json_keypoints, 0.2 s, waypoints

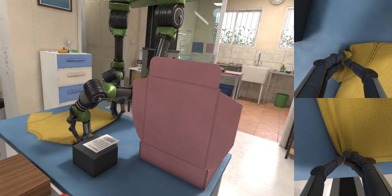R 269 65 768, 0 0 -100, 18 -98 0, 0, tips 0 -5 145, 12 8 146, -12 9 146. L 560 198 769, 0 0 -100, 50 -86 0, 0, tips 0 9 145, 12 -3 146, -12 -2 147. Base. Camera 880 909 1188, -68 -68 -28, -72 69 8
{"right": {"points": [269.6, 65.1, 888.0, 267.6, 75.1, 768.1, 271.2, 55.5, 768.0], "thumb": [0.0, -5.1, 144.5], "index": [11.5, 8.2, 145.6], "middle": [-11.5, 8.6, 146.1]}, "left": {"points": [559.2, 197.2, 888.8, 564.7, 189.1, 768.8, 554.7, 206.4, 768.8], "thumb": [0.0, 9.4, 144.6], "index": [11.5, -3.1, 145.7], "middle": [-11.5, -2.5, 147.1]}, "base": [0.0, 0.0, 0.000]}

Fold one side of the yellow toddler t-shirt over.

{"right": {"points": [270.1, 61.5, 889.6, 267.6, 73.5, 769.8, 271.3, 53.9, 769.4], "thumb": [0.0, 23.7, 124.6], "index": [11.5, -15.2, 133.1], "middle": [-11.5, -15.2, 133.3]}, "left": {"points": [560.9, 191.7, 896.0, 566.2, 184.6, 775.9, 556.3, 202.0, 776.1], "thumb": [0.0, -20.1, 125.9], "index": [11.5, 19.2, 132.4], "middle": [-11.5, 23.4, 131.4]}}
